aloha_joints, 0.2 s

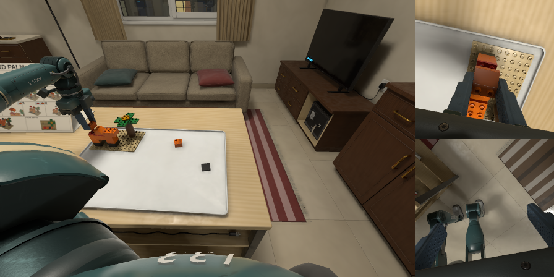R joints -21 134 29 112 -51 77 -143, 391 -279 273, 0 0 -100, 0 -100 0, 110. L joints 71 91 -74 62 -88 88 -93, 315 702 114, -1 0 -100, 90 44 -1, 30. Torso joints 358. Base. Head 31 41. Camera 101 43 495, 65 39 -66, 51 -86 0
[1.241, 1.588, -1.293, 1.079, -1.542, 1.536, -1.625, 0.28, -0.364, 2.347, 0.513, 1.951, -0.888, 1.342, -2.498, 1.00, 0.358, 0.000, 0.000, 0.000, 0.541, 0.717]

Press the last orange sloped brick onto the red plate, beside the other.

[1.228, 1.586, -1.304, 1.076, -1.531, 1.514, -1.626, 0.00, -0.364, 2.347, 0.514, 1.951, -0.888, 1.342, -2.498, 1.00, 0.358, 0.000, 0.000, 0.000, 0.539, 0.717]
